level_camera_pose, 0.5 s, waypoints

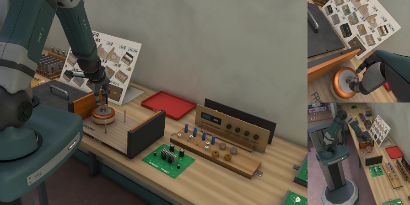R -179 610 1122, 0 100 -1, 30 1 95, 16, tips 15 25 124, 16 68 125, 6 44 74. Base. Camera 722, 2 48 88, 100 -5 0
R455653531500600499530501595016t500500500i500500500m500500500 B500500500

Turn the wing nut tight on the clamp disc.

R454658530500600500530500595019t500498500i500502500
